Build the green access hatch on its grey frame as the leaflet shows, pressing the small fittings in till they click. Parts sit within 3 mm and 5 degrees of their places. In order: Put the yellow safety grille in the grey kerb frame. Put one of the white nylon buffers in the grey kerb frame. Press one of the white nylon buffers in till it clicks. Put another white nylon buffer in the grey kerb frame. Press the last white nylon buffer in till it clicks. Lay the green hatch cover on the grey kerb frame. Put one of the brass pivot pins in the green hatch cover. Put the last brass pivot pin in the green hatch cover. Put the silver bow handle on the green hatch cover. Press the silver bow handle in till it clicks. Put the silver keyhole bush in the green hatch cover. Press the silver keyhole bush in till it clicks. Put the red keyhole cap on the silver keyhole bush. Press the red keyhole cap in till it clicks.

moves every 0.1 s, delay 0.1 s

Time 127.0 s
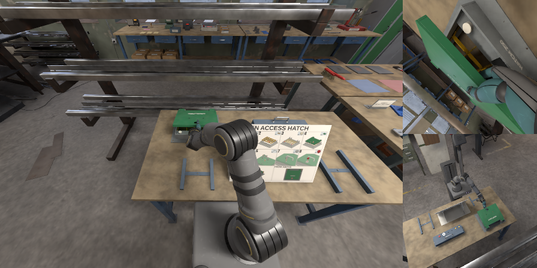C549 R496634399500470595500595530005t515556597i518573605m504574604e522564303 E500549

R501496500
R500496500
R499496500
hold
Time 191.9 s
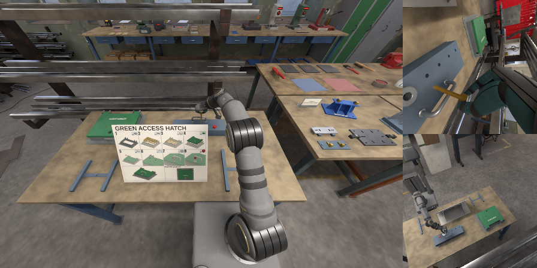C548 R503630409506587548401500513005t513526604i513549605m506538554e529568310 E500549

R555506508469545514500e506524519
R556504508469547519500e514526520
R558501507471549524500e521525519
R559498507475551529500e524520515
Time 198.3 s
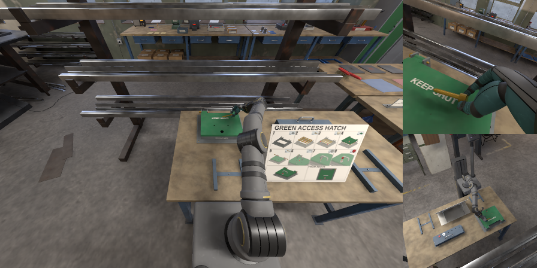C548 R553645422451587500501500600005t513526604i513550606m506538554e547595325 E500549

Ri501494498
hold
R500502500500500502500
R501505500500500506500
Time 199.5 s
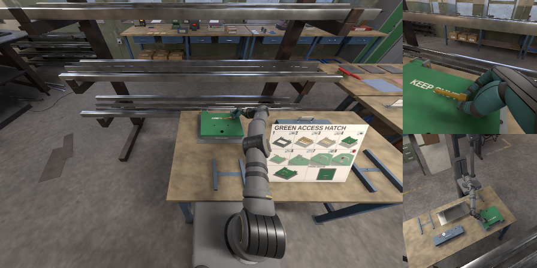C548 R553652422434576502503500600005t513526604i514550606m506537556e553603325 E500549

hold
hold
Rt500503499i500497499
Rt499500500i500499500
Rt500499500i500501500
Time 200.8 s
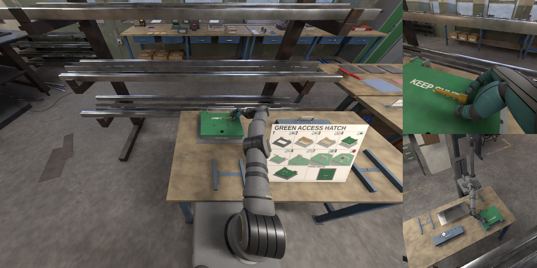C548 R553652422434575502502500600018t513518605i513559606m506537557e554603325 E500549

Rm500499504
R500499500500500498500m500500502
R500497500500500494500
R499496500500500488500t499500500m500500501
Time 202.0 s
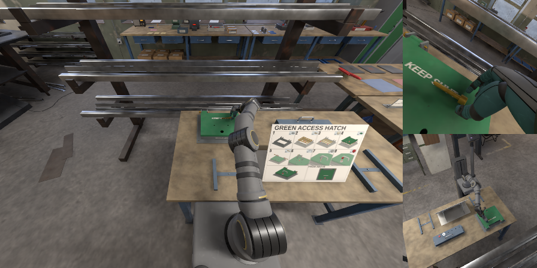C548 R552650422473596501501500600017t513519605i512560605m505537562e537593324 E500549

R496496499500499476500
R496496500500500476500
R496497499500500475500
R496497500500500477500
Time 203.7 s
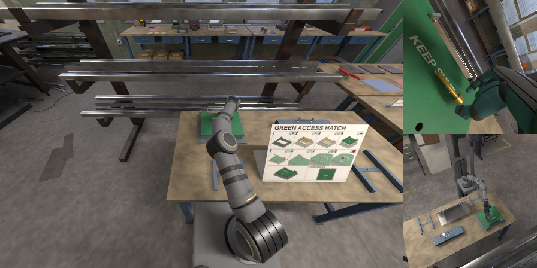C548 R551648422526596500500500600017t513519605i512560605m505537562e519594321 E500549

R501505500500502500500
R501507500499502500500
R501508500499502500500
R501507500
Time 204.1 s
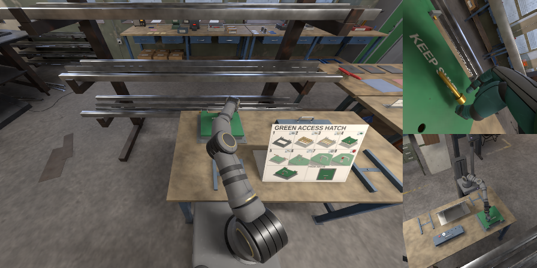C548 R551650422526596499502500600017t513519605i512560605m505537562e519595321 E500549

R501505499500501500500
hold
hold
hold
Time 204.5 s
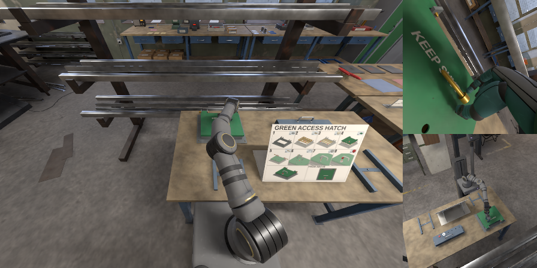C548 R552652422526596499503500600017t513519605i512560605m505537562e519597322 E500549

hold
R501499500t500505500i500496500
hold
Rt500505500
Rt500504500i500496500
Rt500504500i500496500
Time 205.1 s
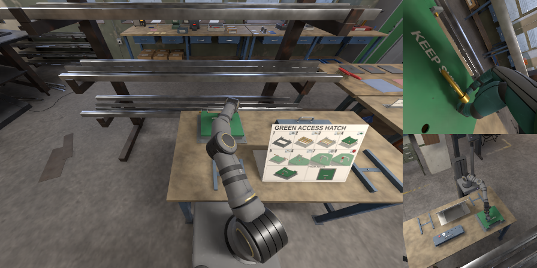C548 R552652422526596499503500600011t513523605i513557605m505537562e519597322 E500549

Rt500504500i500496500
Rt500504500i501496500
Rt500505500i501496500
Rt500502499i500498499
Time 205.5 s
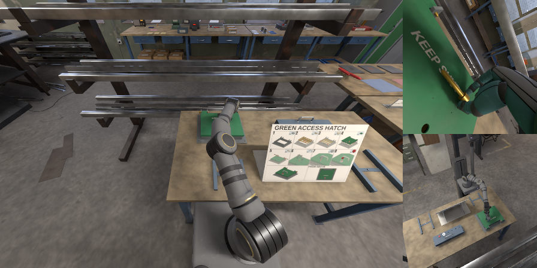C548 R552652422526596499503500600006t513527605i513553605m505537562e519597322 E500549

Rt501506498i501494498m500500499
Rt501510496i501490496m500500497
Rt501512496i502489497
Rm500500497
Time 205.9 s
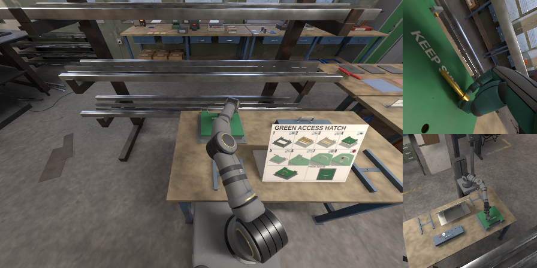C548 R552652422526596499503500600004t513528604i513552605m505537562e519597322 E500549

Rm500500497
hold
Ri501489496m500500497
hold
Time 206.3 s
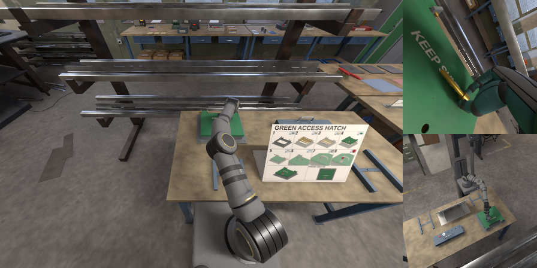C548 R552652422526596499503500600003t513529604i514552605m506537558e519597322 E500549

hold
R501497500m500500498
R501493500
R506485502502500500500
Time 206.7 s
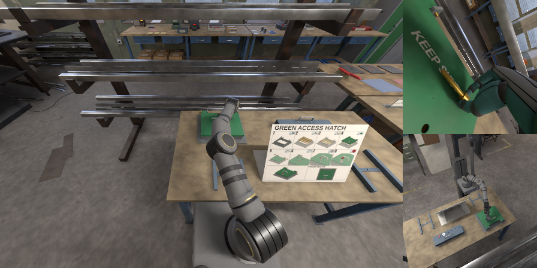C548 R552651422526596499503500600003t513529604i513552605m506537556e519597322 E500549

R512479505505500501500m500501498
R525478511510499503500
R536482516514498504500
R544489520518498505500
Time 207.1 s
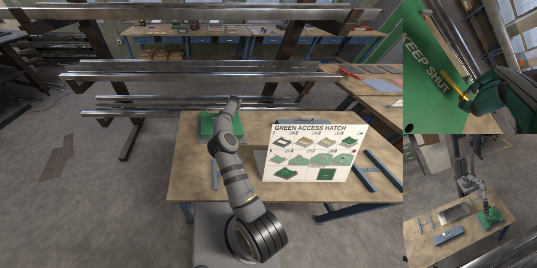C548 R555646424525597504502496600004t513529604i513552605m506538553e521594322 E500549

R547495522520498505500
R548501522520498505500
R549506523520498505500
R548512523520498505500
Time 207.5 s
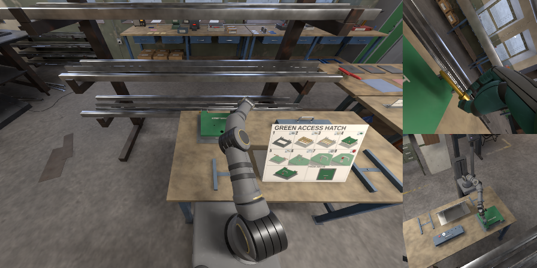C548 R569644431520595524501475597004t513529604i513552605m506538553e532592324 E500549

R545517522520498505500
R535520517517499504500
R524521512512499503500
R512516507
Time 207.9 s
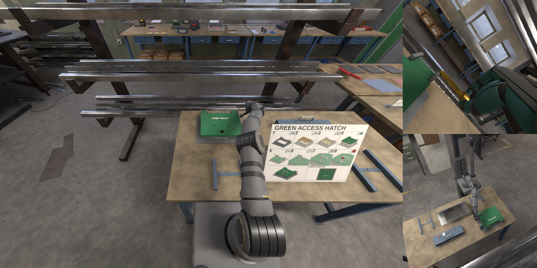C548 R583649439514589544500456590004t513529604i513552605m506538553e548600325 E500549

R505509503504500501500
hold
hold
hold
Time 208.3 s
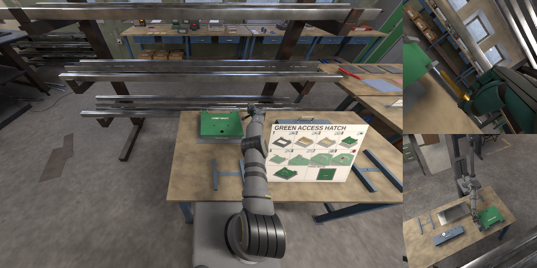C548 R586653441513586549501450587004t513529604i513552605m506538553e552605326 E500549

hold
R500501500500499501500
R499502500500498501500
R498504500500497502500
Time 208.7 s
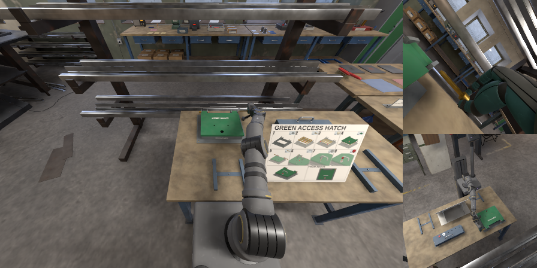C548 R586653441512586550501450587004t513529604i513552605m506538553e552605326 E500549

R497505500500496502500
R498506500500496502500
R499505500500497502500
hold
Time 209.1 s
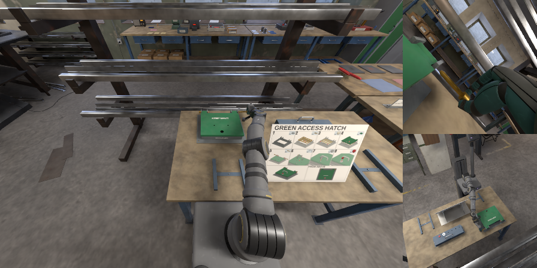C548 R585655441508586550498450587004t513529604i513552605m506538553e554607325 E500549

hold
hold
hold
R500500500500499500500
R499500500500499501500
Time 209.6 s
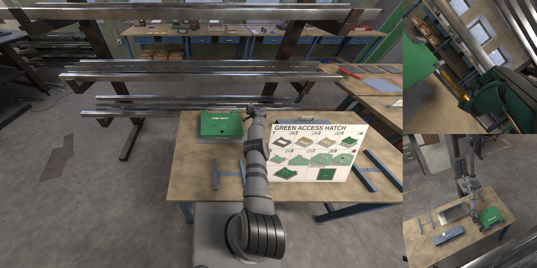C548 R585655441507586550498450586004t513529604i513552605m506538553e555609325 E500549

R498500500500498501500
R498499500500498501500
R497499500500498501500
R497499499
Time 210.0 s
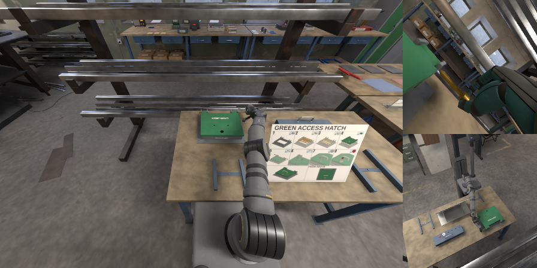C548 R584656441505586550496450586004t513529604i513552605m506538553e555609325 E500549

R496499499
R496499500
R497499500
R497500500
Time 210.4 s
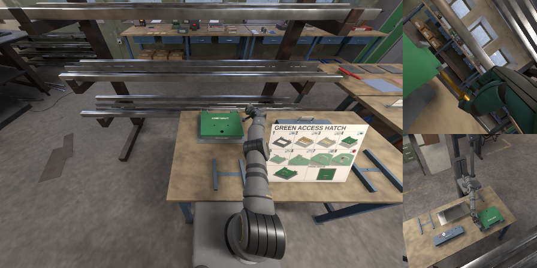C548 R583655441505586550496450586004t512529604i513552605m506538553e555609325 E500549

Rt503511497
R497499500
R497499500
hold
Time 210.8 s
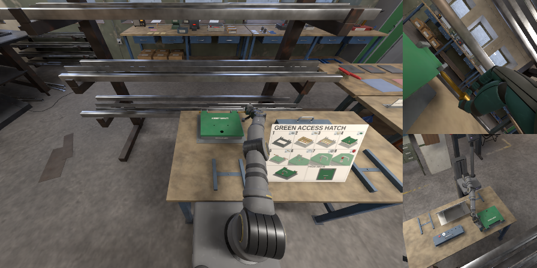C548 R583655441505586550496450586004t512529604i513552605m506538553e554608325 E500549

hold
R499499500
R500499500
R502499500
R504500500
R506500500
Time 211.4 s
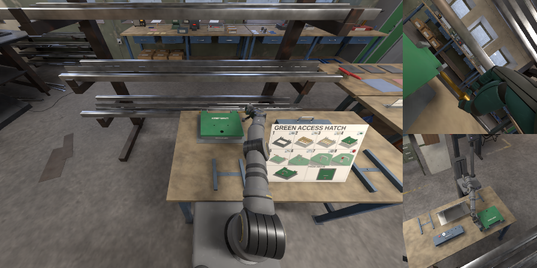C548 R583655441505586550496450586004t513529604i513552605m506538553e555609325 E500549

R506499500
hold
hold
R501500499
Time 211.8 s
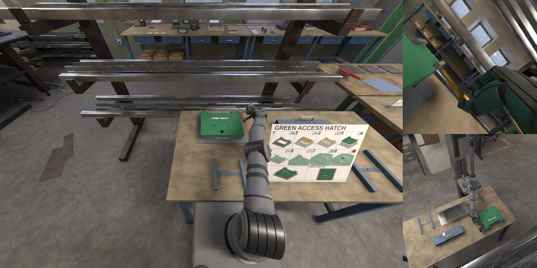C548 R585655441504586550496450586004t514528604i513552605m506538553e557611325 E500549

hold
hold
hold
R500499500500499499500
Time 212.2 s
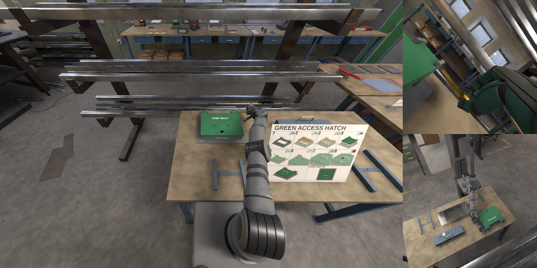C548 R585656441504586550496450586004t514528604i513552605m506538553e557610325 E500549

R500499500500499498500
R500499500500498498500
R500499500500498498500
R501499500
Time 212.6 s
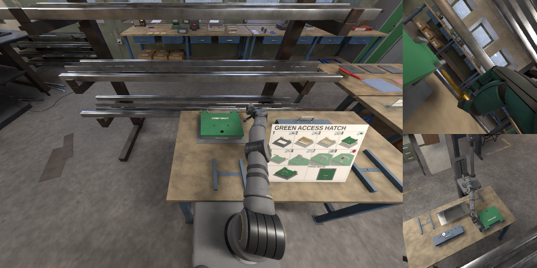C548 R585655441505586550494450586004t514528604i513552605m506538553e557611325 E500549

hold
hold
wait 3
R499499500
R498499499500501499500
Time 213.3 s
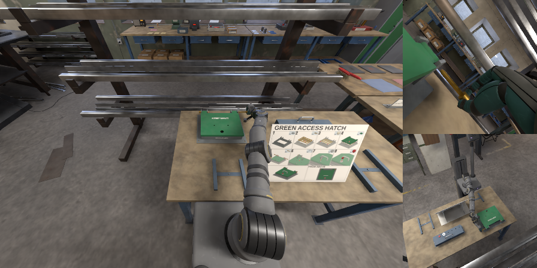C548 R585655441506586550493450586004t514528604i513552605m506538553e557611325 E500549

R498499499500502499500
R497499499500502499500
R496500499
R496499499
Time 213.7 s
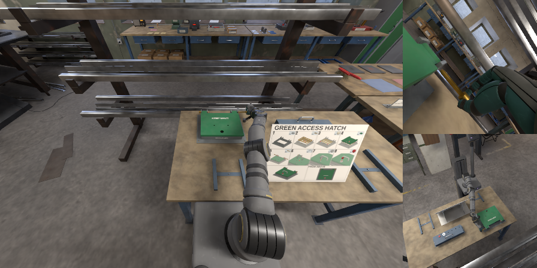C548 R584655441507586550494450586004t514528604i513552605m506538553e556609325 E500549

R496499499500501500500
R496499500
R496499500
R496499500
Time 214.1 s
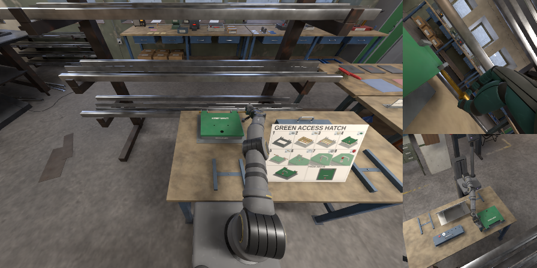C548 R583655441508586550494450587004t513528604i513552605m506538553e554607325 E500549

hold
hold
hold
R499500500
R501500500
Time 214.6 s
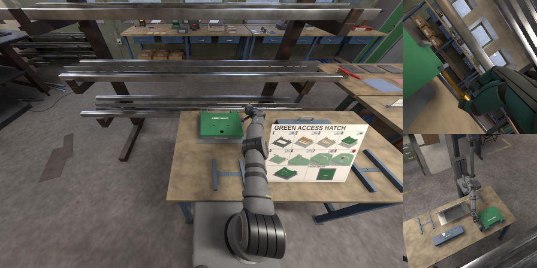C548 R583655441508586550495450587004t513529604i513552605m506538553e553607325 E500549

R503500500
R505499500
R506499500
R506499499
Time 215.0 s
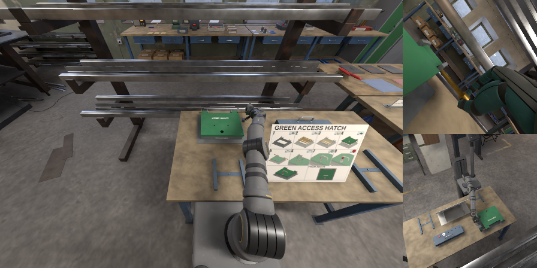C548 R584655441508586550494450586004t514528604i513552605m506538553e554608325 E500549

hold
hold
hold
R501500500
hold
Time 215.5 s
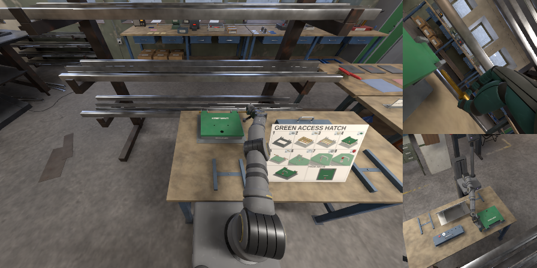C548 R585655441508586550494450587004t514528604i513552605m506538553e555608325 E500549

hold
hold
R500499500500499500500
hold
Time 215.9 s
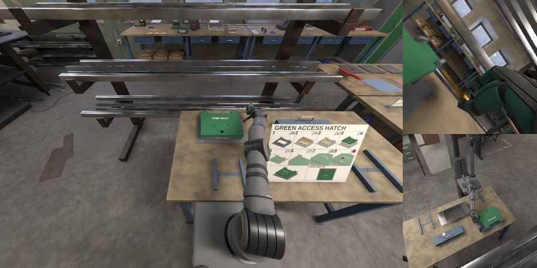C548 R585655441508586550494450587004t514528604i513552605m506538553e555609325 E500549

R500499500500498501500
hold
R500500500t501512496i502490497
hold
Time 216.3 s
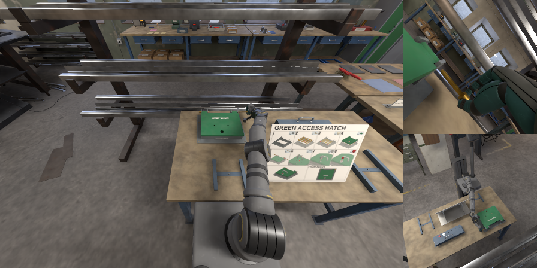C548 R585655441506586550493450586004t514528604i513552605m506538553e556610325 E500549

hold
hold
hold
R499499500
R498499501500500501500
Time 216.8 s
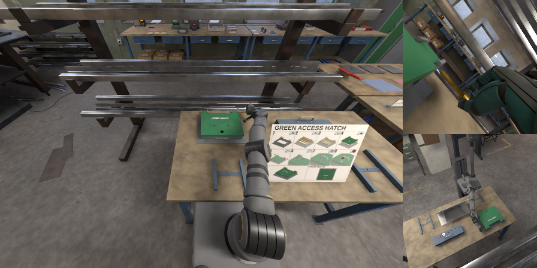C548 R585655441506586550493450586004t513529604i514552605m506538553e557610325 E500549

R497499501500501501500
R497500501
R497500500
R496500500
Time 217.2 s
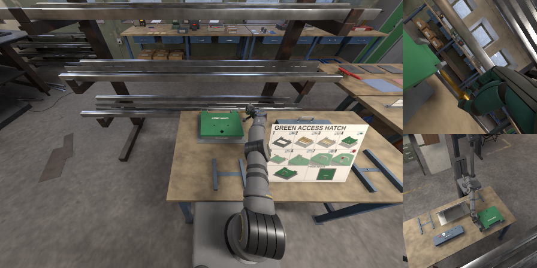C548 R584655441506586550494450586004t513529604i514552605m506538553e556610325 E500549

R496499500
R497499500
R497499500
hold
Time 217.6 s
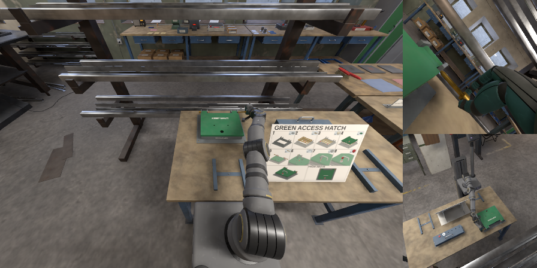C548 R583656441506586550494450587004t513529604i514552605m506538553e555610325 E500549

hold
hold
R500499500
R501499500
R503499500
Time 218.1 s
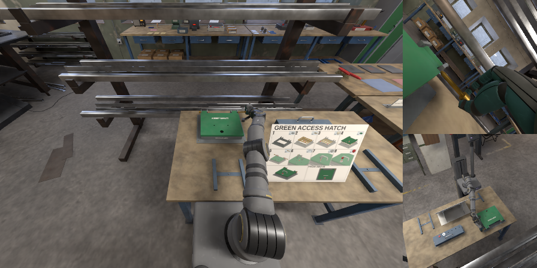C548 R583656441506586550495450587004t512529604i513552605m506538553e555609325 E500549

R505499500
R506499499
R506499499
hold
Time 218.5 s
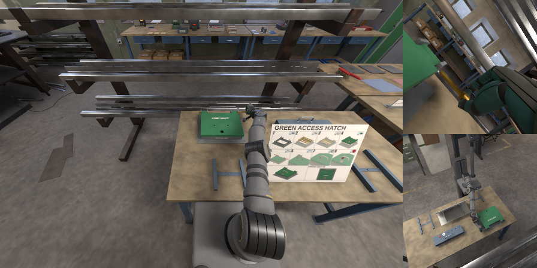C548 R584655441506586550494450587004t513529604i514552605m506538553e556611325 E500549

hold
hold
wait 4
R501499500
hold
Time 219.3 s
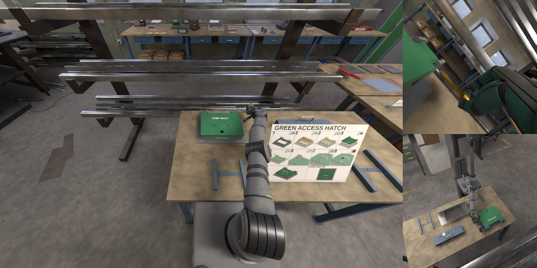C548 R585655441506586550494450586004t513529604i514552605m506538553e557611325 E500549

Rt503511496
R500499500
hold
hold
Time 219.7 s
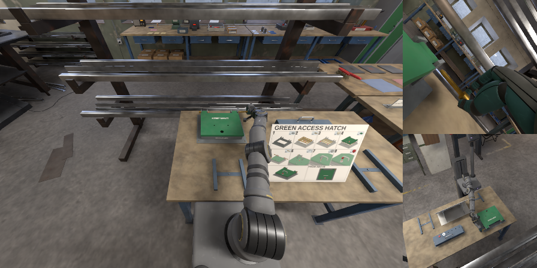C548 R585655441506586550494450586004t514529604i514552605m506538553e557612325 E500549

R501499500500496501500
R501500499500494502500e523527491
R500501498500494502500
Re514517493
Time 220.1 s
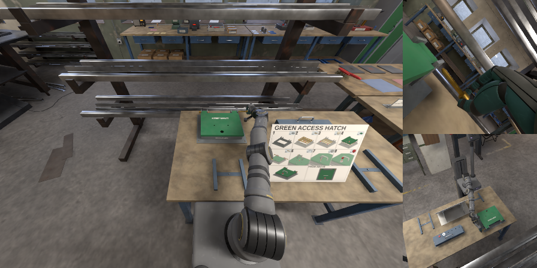C548 R585655442504586550492450586004t515529604i514552605m506538553e561615324 E500549

R498500498
Re503505499
Rt500510497
hold
